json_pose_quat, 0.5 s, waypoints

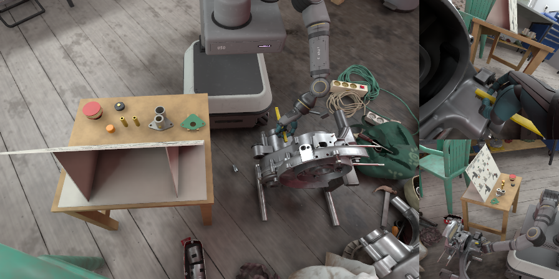R 446 183 300, 45 -3 -89, 10 -99 8, 1, tips 16 29 90, 16 46 91, 6 38 52. Base. Camera 881 -108 1099, -48 1 -88, 4 100 -1
{"arm": {"position": [0.446, 0.183, 0.300], "rotation": [0.026, 0.971, 0.056, 0.232], "gripper": 0.001, "thumb": [0.016, 0.029, 0.090], "index": [0.016, 0.046, 0.091], "middle": [0.006, 0.038, 0.052]}, "base": [0.000, 0.000, 0.000]}

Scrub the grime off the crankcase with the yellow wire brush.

{"arm": {"position": [0.441, 0.182, 0.299], "rotation": [0.023, 0.972, 0.061, 0.227], "gripper": 0.000, "thumb": [0.018, 0.052, 0.073], "index": [0.021, 0.025, 0.073]}, "base": [0.000, 0.000, 0.001]}
